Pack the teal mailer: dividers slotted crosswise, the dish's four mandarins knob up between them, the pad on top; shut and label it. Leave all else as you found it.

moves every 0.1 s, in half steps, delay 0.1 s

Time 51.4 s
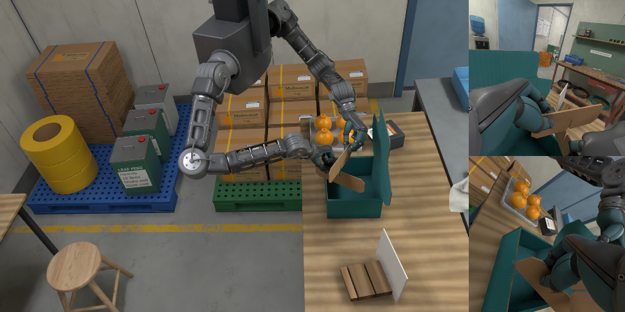C544 R546793517534591475559500581000t515538624i524553625m506553625r490542557e429747496 L567772522459569441423508563000t515460625i523446625m506447625r490457556e562771652

Rr500501499 L501516497503502505500
L501524497502502503500
Rm500494497 L497528499
L498536501
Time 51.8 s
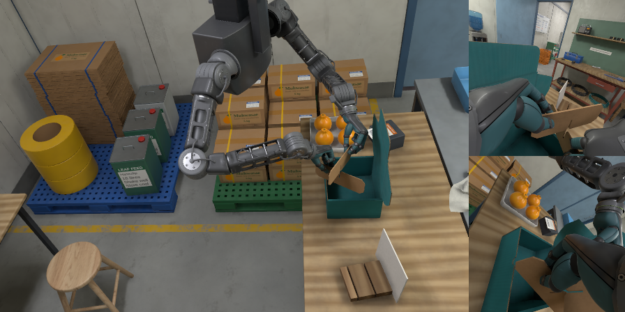C544 R547793517534591475559500581000t515539624i524552625m506553625r490543556e429747496 L567776521457569442423505564000t515460625i523446625m506447625r490457556e561770652

L500544500e495504510
L502546499
L502546499
L500548500
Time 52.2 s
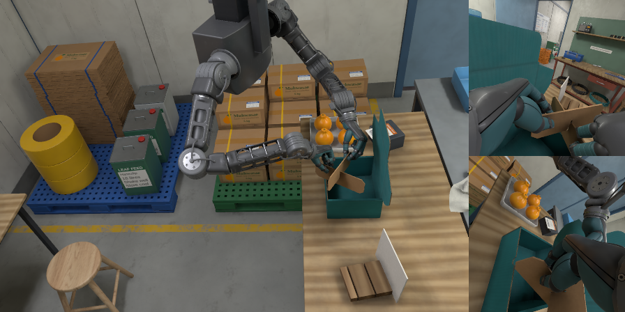C544 R547793517534591475559500581000t515539624i524552625m507552625r490543556e429746496 L567785521457569442423505564000t515460625i523446625m506447625r490457556e560771654

L497546499
L499528498
L500510500
hold
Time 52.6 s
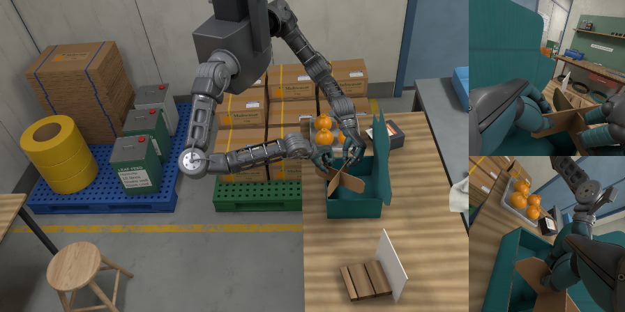C544 R546793517534591475559500581000t515539624i524552625m507552625r490543556e429747496 L567792521457569442423505564000t515460625i523446625m506447625r490457556e558773654

hold
L500500500t500491497i500504498m500505497
Lt500497499i500501499m500502499
Lt500501500i500499500m500499500
Lt500503500i500497500m500497500
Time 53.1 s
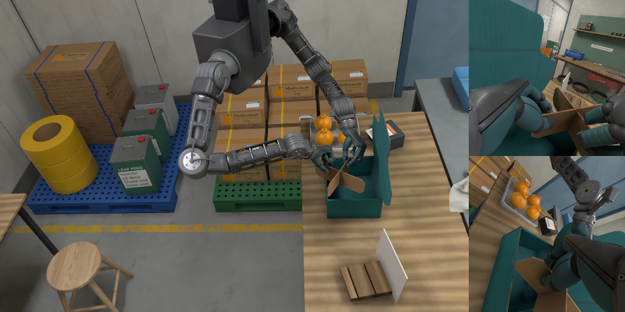C544 R546793517534591475559500581000t515539624i524552625m507552625r490543556e429747496 L567792521457569442423505564000t515460625i523446625m507447625r490457556e558773654

Lt500505500i500495500m500495500
Lt500509499i500492500m500492500r500502504
Lt500506499i500496500r500501505
Li500498501r500500506
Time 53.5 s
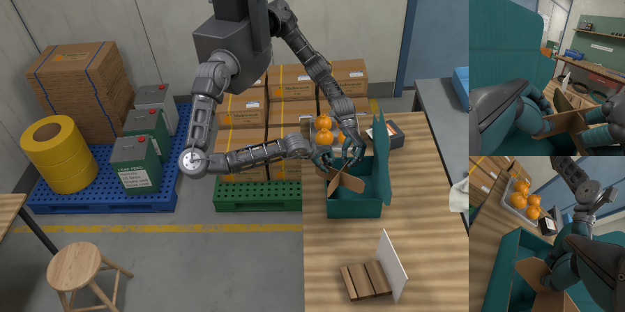C544 R546793517534591475559500581000t515539624i524552625m507552625r490543556e429747496 L567792521457569442423505564011t515466625i523440625m507441625r490458557e558773654

Lr500501506
hold
Rt502511496 Lr500501503
hold
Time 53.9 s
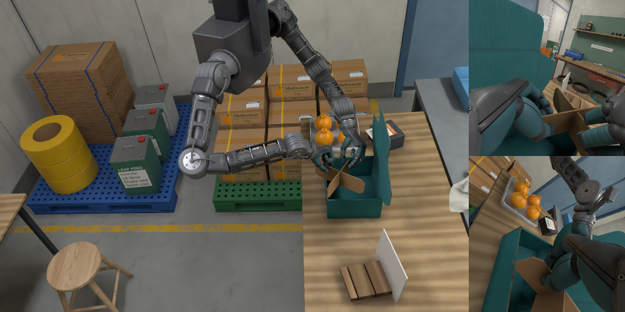C544 R546793517534591475559500581000t515539624i524552625m507552625r490543556e429747496 L567792521457569442423505564017t515469624i523438626m507437625r490459564e558773654

hold
L513478518t500512500i501487500m500488500
L526460538t500524500i500476500m500480500
L534460557500500493500t500532500i500469500m500473501
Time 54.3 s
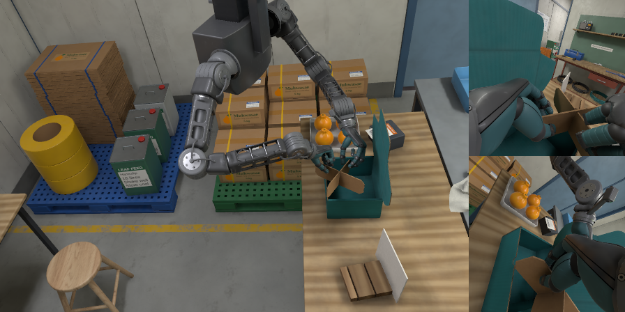C544 R546793517534591475559500581000t515539624i524553625m507552625r490543556e429747496 L567791522457569442423505564022t515472624i523435626m507434625r490460566e559773655

R504500502500502500500 L527478566501500483500t500525501i500472500m500470500
R510502508500512500500 L519498571502500473500
R521506518499524498500 L514512574503500467500t500508499i500493499
R530508526499532498500 L510520576502500466500i500498500
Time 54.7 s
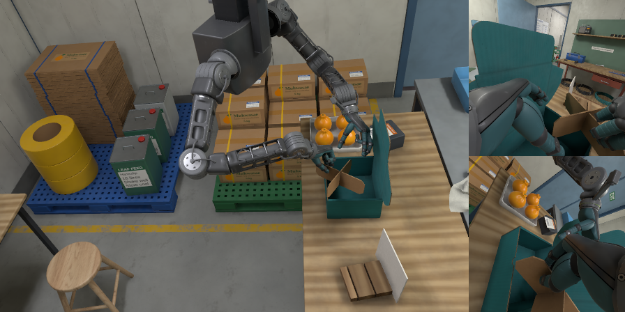C544 R547793517534591474561500579000t515539624i524553625m507552625r490543556e430748497 L574785534465574442424513564091t515505625i524399625m507399626r490460566e562772667

R534508528501536497500 L510522576502500466500e491498579
R536504527501536497500 L511524574501500464500e486496580
R536506527501536497500 L511522574503500463500t500501500
R536506527501536497500 L509524575504500465500
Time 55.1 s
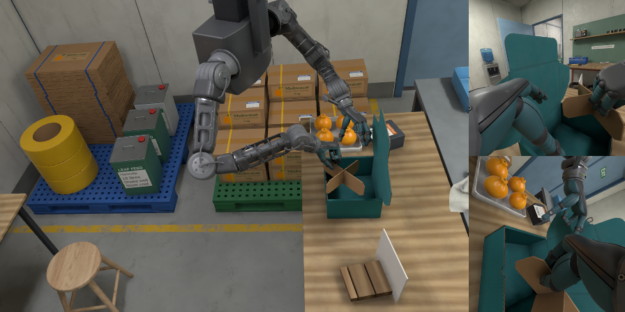C544 R554794522528590467578499562000t515539624i524553625m507552625r490543556e436758503 L577790550485581443430531564096t515509624i524397625m507396625r490460566e560772683

R534508528500538496500 L511524574502498466500
R534506528498538497500 L512524575502498466500
R533506526499536498500 L509524575501500464500
R536506527501536497500 L512524575503500463500
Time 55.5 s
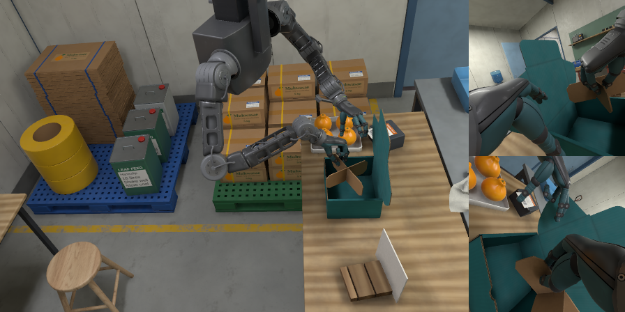C544 R561796528520590461592497540000t515539624i524553625m507552625r490543556e444769513 L580795565506583444439547564096t515510624i524397625m507396625r490460566e553771698

R538506526500536496500 L514526574503498463500
R536506527499536498500 L511526574502498466500
R535506525499536498500 L510524569501498468500e428494548
R535506525501536497500 L507516545501500478500
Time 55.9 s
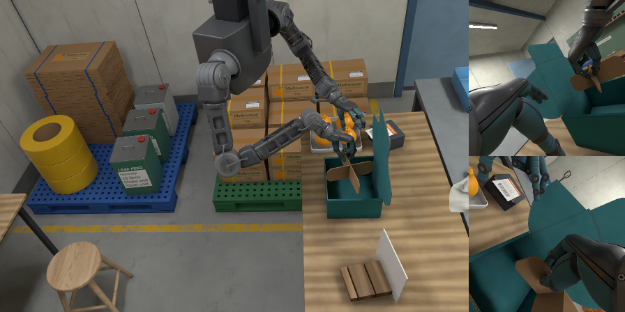C544 R568797533511590457599495516000t515539624i524553625m507552625r490543556e455777525 L584800581527579445453560564096t515510624i524397625m507396625r490460566e541770712

R532506525500534496500 L503506517501500490500
R522502517499522498500
hold
hold
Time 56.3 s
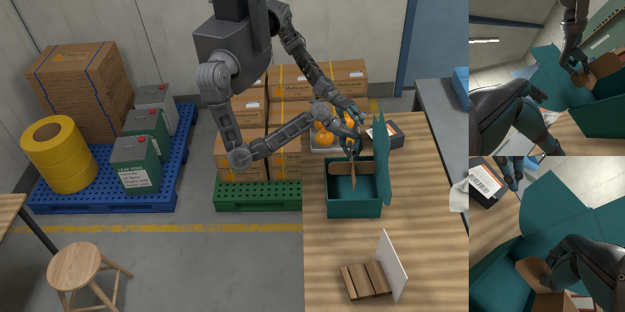C544 R574798538503590456600493494000t515539624i524553625m507552625r490543556e465781536 L585801587535577446459564564096t515510624i524397625m507396625r490460566e535769715

hold
hold
hold
R498514501500498500500
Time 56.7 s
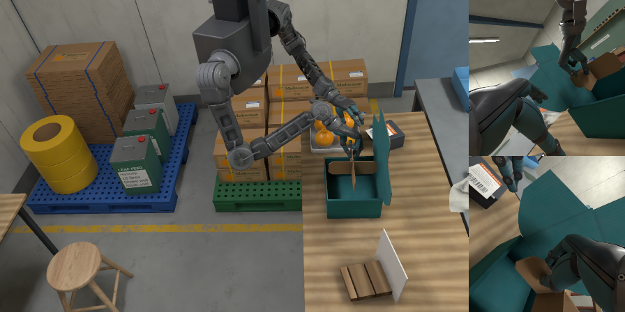C544 R574798538503589455600493493000t515539624i524553625m507552625r490543556e465781536 L585801586535577446459564564096t515510624i524397625m507396625r490460566e535769715

R498528504499496498500
R495534503
R498532501500498500500
R500550500
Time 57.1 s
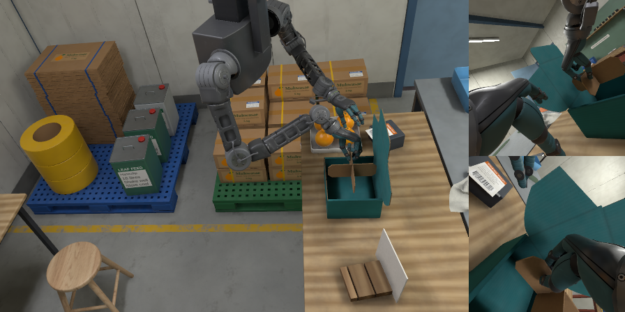C544 R574803538504589455600493495000t515539624i524553625m507552625r490543556e463781536 L585801586535577446459564564096t515510624i524397625m507396625r490460566e535769715

R502570499
R498582501
R500580500
R500576500
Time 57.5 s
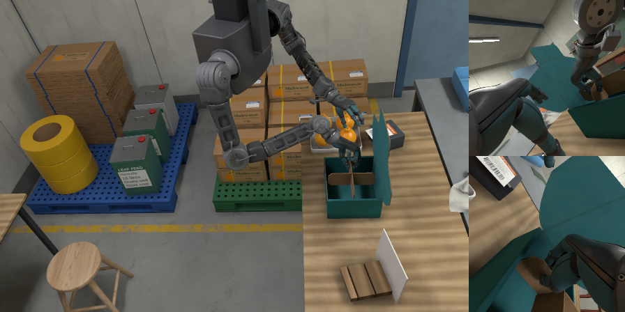C544 R574817538504589455600493495000t515539624i524553625m507552625r490543556e460782537 L585801586535577446459564564096t515510624i524397625m507396625r490460566e535769715

R500568500
R500554500
R500542500
R500524500
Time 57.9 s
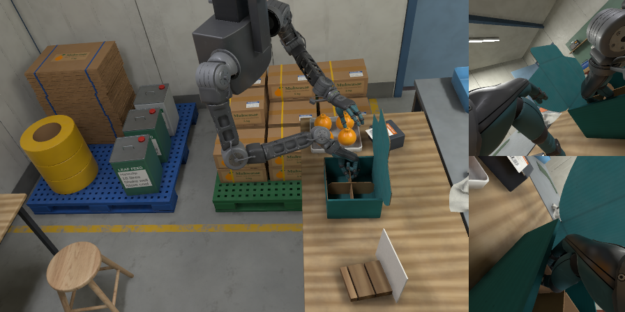C544 R574830538504589455600493495000t515539624i524553625m507552625r490543556e459783540 L585801586535577446459564564096t515510624i524397625m507396625r490460566e535769715

R500510500
Rt501510497m499493497
R500500500
Rt500508498i499496499m499495498
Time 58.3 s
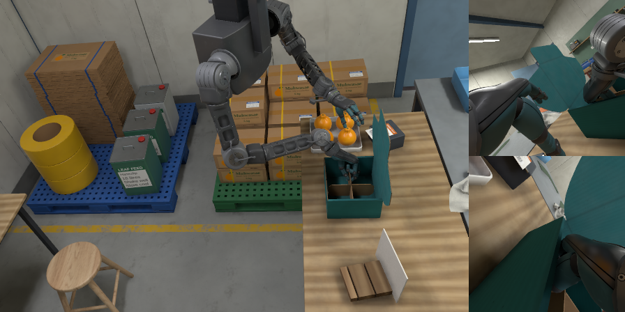C544 R574832538504589455600493495000t515539624i524552625m506552625r490543556e459783540 L585801586535577446459564564096t515510624i524397625m507396625r490460566e535769715

Rt500503499i500499500m500499499
Rt500499500i500501500m501502500
Rt500497500i500503500m501504500
Rt500496500i500505500m500505500
Rt500494500i500508500m500507500r500498504
